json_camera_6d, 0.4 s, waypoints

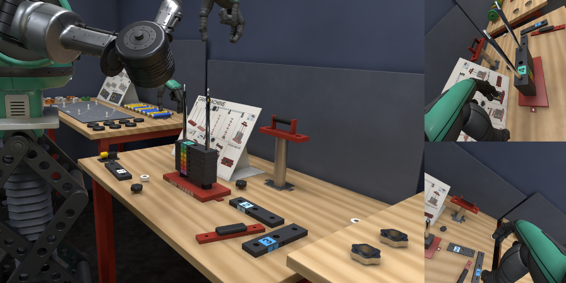R 19 -268 919, -3 97 24, 92 -7 38, 64, tips 15 7 124, 23 87 126, 6 87 126, -10 40 66, -21 39 60. L -161 -125 1381, -2 97 25, -93 -11 35, 65, tips 15 -7 125, 24 -87 125, 7 -86 126, -10 -40 66, -21 -39 60. Base. Camera 483, 2 -97 -25
{"right": {"position": [0.019, -0.268, 0.919], "rotation": [-0.386, -0.232, 0.893, 0.922, -0.068, 0.381], "gripper": 0.064, "thumb": [0.015, 0.007, 0.124], "index": [0.023, 0.087, 0.126], "middle": [0.006, 0.087, 0.126], "ring": [-0.010, 0.040, 0.066], "little": [-0.021, 0.039, 0.060]}, "left": {"position": [-0.161, -0.125, 1.381], "rotation": [-0.363, 0.226, -0.904, -0.931, -0.109, 0.347], "gripper": 0.065, "thumb": [0.015, -0.007, 0.125], "index": [0.024, -0.087, 0.125], "middle": [0.007, -0.086, 0.126], "ring": [-0.010, -0.040, 0.066], "little": [-0.021, -0.039, 0.060]}, "base": [0.000, 0.000, 0.000]}

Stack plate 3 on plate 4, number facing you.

{"right": {"position": [0.020, -0.268, 0.920], "rotation": [-0.386, -0.232, 0.893, 0.922, -0.067, 0.382], "gripper": 0.065, "thumb": [0.015, 0.007, 0.124], "index": [0.023, 0.087, 0.126], "middle": [0.006, 0.087, 0.126], "ring": [-0.010, 0.040, 0.065], "little": [-0.021, 0.039, 0.060]}, "left": {"position": [-0.160, -0.125, 1.382], "rotation": [-0.363, 0.224, -0.904, -0.931, -0.110, 0.347], "gripper": 0.065, "thumb": [0.015, -0.006, 0.124], "index": [0.024, -0.087, 0.125], "middle": [0.007, -0.086, 0.125], "ring": [-0.010, -0.040, 0.066], "little": [-0.021, -0.039, 0.060]}, "base": [0.051, -0.090, 0.154]}
